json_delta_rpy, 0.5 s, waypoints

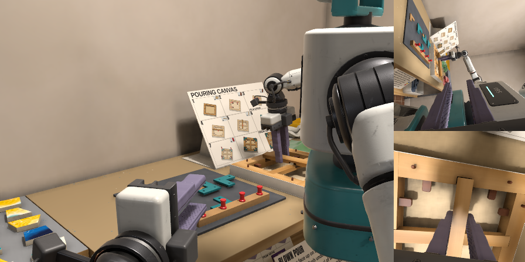R 250 -639 52, -11 -11 -99, -50 -85 15, 27. L 270 227 251, 0 -100 0, 1 0 100, 30. Base. Camera 104 704 458, 31 -92 -23, -95 -32 -2

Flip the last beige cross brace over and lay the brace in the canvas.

{"right": {"position": {"x": 3.8, "y": 1.3, "z": -4.0}, "rotation": {"roll": -0.6, "pitch": -2.1, "yaw": 0.0}, "grip": 0.00}, "left": {"position": {"x": -0.1, "y": 1.0, "z": -0.8}, "rotation": {"roll": -0.1, "pitch": 0.0, "yaw": -0.1}}, "base": {"forward": -0.1, "left": 0.0, "turn_left": 0.1}}
